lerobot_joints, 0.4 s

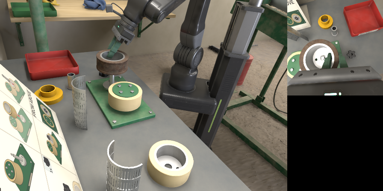R joints -55 9 104 -21 43 -139, 401 290 150, 44 21 -87, 44 -90 1, 22. Torso joints 351. Camera 205 1061 494, 4 -83 -56, -99 -13 11
{"j1.pos": -55.2, "j2.pos": 9.0, "j3.pos": 104.4, "j4.pos": -21.0, "j5.pos": 42.8, "j6.pos": -138.5, "grip.pos": 20, "t1.pos": 350.6}

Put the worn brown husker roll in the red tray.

{"j1.pos": -47.7, "j2.pos": 11.4, "j3.pos": 95.5, "j4.pos": -16.4, "j5.pos": 47.4, "j6.pos": -146.7, "grip.pos": 0, "t1.pos": 350.8}
